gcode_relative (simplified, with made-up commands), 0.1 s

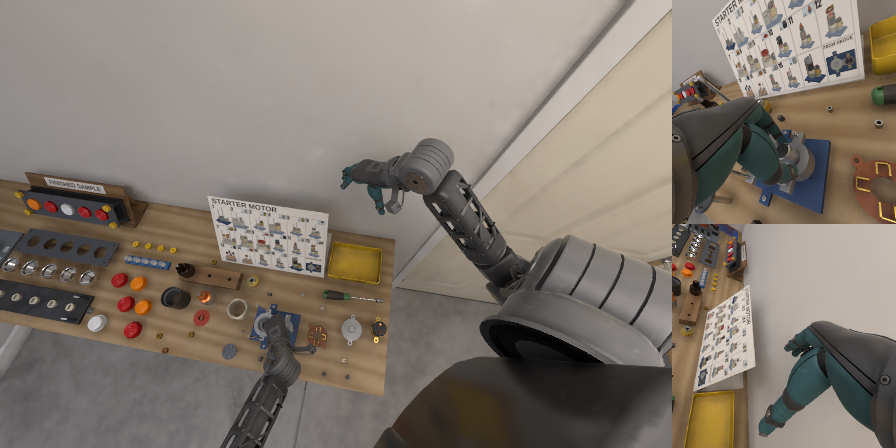R 374 -344 469, 0 0 -100, 100 0 0, 96, tips 15 -12 123, 21 106 124, 4 106 125, -13 107 122. L 370 24 84, 3 -1 -100, -94 34 -3, 19, tips 15 -23 124, 15 -71 125, 6 -44 71, -10 -41 64. Base. Camera 200 -46 1026, 28 -32 -90, -75 -66 0

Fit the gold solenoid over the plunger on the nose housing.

T2 G91 G1 X0.0 Y0.0 Z0.0 A0.0 B0.0 C0.0 S18.9
